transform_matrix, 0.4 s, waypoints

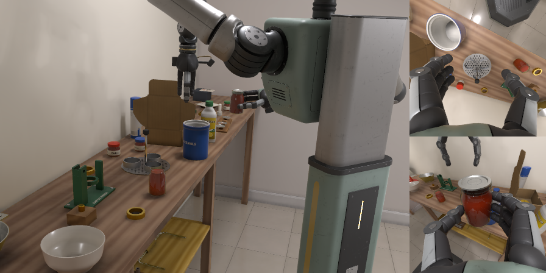R 455 -6 225, 30 93 -20, 95 -31 0, 47, tips 0 -33 144, 23 32 147, 0 32 147, -23 32 147. L 471 212 273, 0 1 -100, -90 43 1, 93, tips 0 56 145, 23 -54 147, 0 -55 147, -23 -54 147. Base. Camera -897 907 590, 83 -47 -29, -48 -87 4
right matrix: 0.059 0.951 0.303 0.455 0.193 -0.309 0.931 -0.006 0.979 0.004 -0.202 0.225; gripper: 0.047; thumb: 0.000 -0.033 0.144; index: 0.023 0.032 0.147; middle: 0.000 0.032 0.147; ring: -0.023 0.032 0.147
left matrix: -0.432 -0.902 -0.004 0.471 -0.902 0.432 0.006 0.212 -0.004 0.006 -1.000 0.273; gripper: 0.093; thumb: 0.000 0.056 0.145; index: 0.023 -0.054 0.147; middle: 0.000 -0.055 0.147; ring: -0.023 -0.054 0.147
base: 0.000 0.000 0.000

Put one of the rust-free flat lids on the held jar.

right matrix: 0.054 0.953 0.299 0.453 0.194 -0.304 0.933 -0.005 0.980 0.007 -0.201 0.227; gripper: 0.032; thumb: 0.000 -0.001 0.133; index: 0.023 0.014 0.142; middle: 0.000 0.013 0.142; ring: -0.023 0.014 0.142
left matrix: -0.432 -0.902 -0.002 0.469 -0.902 0.432 0.006 0.213 -0.004 0.005 -1.000 0.273; index: 0.023 -0.053 0.147; ring: -0.023 -0.055 0.147
base: -0.080 0.073 0.005
